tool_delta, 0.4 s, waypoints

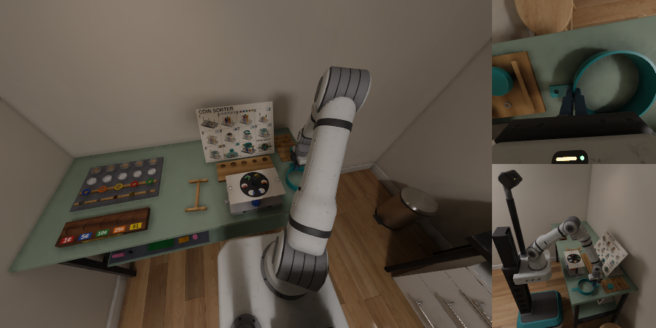R 277 718 566, 1 100 0, 15 0 -99, 4. Base. Camera 748, 0 77 64, 100 0 0

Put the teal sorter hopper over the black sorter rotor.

R500500491500500502496 B500500500
